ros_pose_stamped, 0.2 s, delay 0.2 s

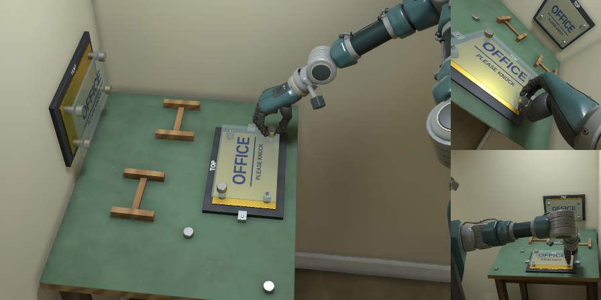R 260 -567 908, 0 0 -100, 98 -19 0, 16, tips 16 30 124, 24 62 126, 6 61 126, -10 42 57, -22 41 51. Base. Camera 597 399 1919, -15 -67 -73, -98 21 1
pose: {position: {x: 0.2601, y: -0.5666, z: 0.9085}, orientation: {x: -0.773, y: -0.635, z: 0.000, w: 0.002}}
gripper: {position: 0.0164}
thumb: {thumb_x: 0.0156, thumb_y: 0.0299, thumb_z: 0.1238}
index: {index_x: 0.0243, index_y: 0.0616, index_z: 0.1258}
middle: {middle_x: 0.0058, middle_y: 0.0610, middle_z: 0.1258}
ring: {ring_x: -0.0097, ring_y: 0.0417, ring_z: 0.0566}
little: {little_x: -0.0216, little_y: 0.0410, little_z: 0.0512}
base: {forward: 0.0000, left: 0.0000, turn_left: 0.000}

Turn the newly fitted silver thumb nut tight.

pose: {position: {x: 0.2577, y: -0.5655, z: 0.9078}, orientation: {x: -0.832, y: -0.555, z: -0.002, w: 0.004}}
gripper: {position: 0.0017}
thumb: {thumb_x: 0.0173, thumb_y: 0.0449, thumb_z: 0.1191}
index: {index_x: 0.0223, index_y: 0.0516, index_z: 0.1223}
middle: {middle_x: 0.0056, middle_y: 0.0512, middle_z: 0.1218}
ring: {ring_x: -0.0103, ring_y: 0.0422, ring_z: 0.0562}
little: {little_x: -0.0212, little_y: 0.0410, little_z: 0.0511}
base: {forward: -0.0001, left: 0.0001, turn_left: 0.000}
